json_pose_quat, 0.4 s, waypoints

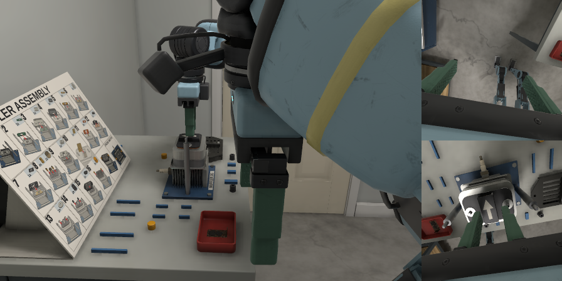R 509 -257 151, 1 0 -100, -4 -100 0, 33. L 412 287 281, 0 0 -100, 0 -100 0, 110. Base. Camera 452 575 471, 1 -92 -39, -100 -1 0
{"right": {"position": [0.509, -0.257, 0.151], "rotation": [0.001, -1.000, 0.018, -0.005], "gripper": 0.033}, "left": {"position": [0.412, 0.287, 0.281], "rotation": [0.000, 1.000, 0.000, 0.000], "gripper": 0.110}, "base": [0.000, 0.000, 0.000]}

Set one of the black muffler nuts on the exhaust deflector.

{"right": {"position": [0.459, -0.315, 0.146], "rotation": [0.002, -1.000, 0.014, -0.002], "gripper": 0.024}, "left": {"position": [0.411, 0.287, 0.282]}, "base": [0.000, 0.000, -0.001]}
